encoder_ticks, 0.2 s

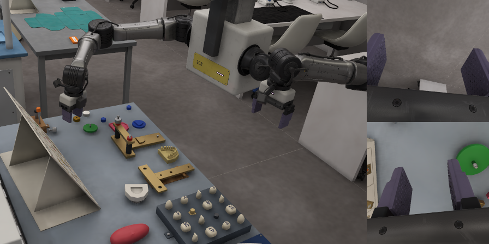R joints 86 29 -97 75 -95 83 -62, 633 -187 91, 3 -7 -100, -95 -32 -1, 46. L joints 19 108 -1 118 114 -97 26, 333 474 346, 0 0 -100, 0 -100 0, 94. Torso joints 345. Base. Camera 1318 1039 948, -63 -58 -52, -73 67 13
3026,2373,949,2896,964,2988,1346,46,2260,3280,2037,3388,3346,939,2346,94,345,0,0,2048

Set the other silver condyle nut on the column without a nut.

3018,2371,948,2862,961,2969,1202,46,2260,3280,2037,3388,3346,939,2346,94,345,0,0,2048
